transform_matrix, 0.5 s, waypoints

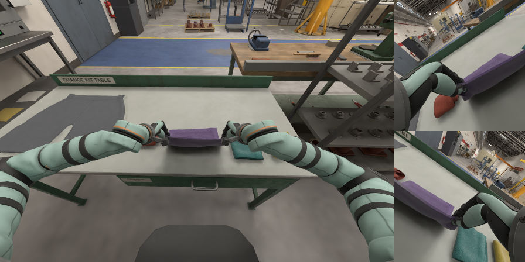R 463 -109 342, 13 26 -96, 99 -4 12, 0, tips 10 31 105, 18 38 104, 4 42 106. L 464 118 342, 14 -26 -95, -99 -4 -13, 0, tips 13 -34 104, 18 -42 105, 3 -41 105. Base. Head 0 42. Camera 140 0 752, 66 0 -76, 0 -100 0
right matrix: 0.003 0.992 0.129 0.463 0.966 -0.036 0.257 -0.109 0.260 0.124 -0.958 0.342; gripper: 0.000; thumb: 0.010 0.031 0.105; index: 0.018 0.038 0.104; middle: 0.004 0.042 0.106
left matrix: 0.000 -0.991 0.137 0.464 -0.964 -0.036 -0.264 0.118 0.266 -0.132 -0.955 0.342; gripper: 0.000; thumb: 0.013 -0.034 0.104; index: 0.018 -0.042 0.105; middle: 0.003 -0.041 0.105
base: 0.000 0.000 0.000
head: 0.001 0.731

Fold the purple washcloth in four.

right matrix: 0.000 1.000 0.019 0.420 0.967 -0.005 0.254 -0.109 0.254 0.018 -0.967 0.329; thumb: 0.019 0.072 0.080; index: 0.013 0.014 0.088; middle: 0.004 0.026 0.096
left matrix: 0.002 -1.000 0.022 0.420 -0.966 -0.008 -0.259 0.119 0.259 -0.021 -0.966 0.328; thumb: 0.019 -0.072 0.080; index: 0.014 -0.015 0.090; middle: 0.004 -0.028 0.097
head: -0.002 0.731
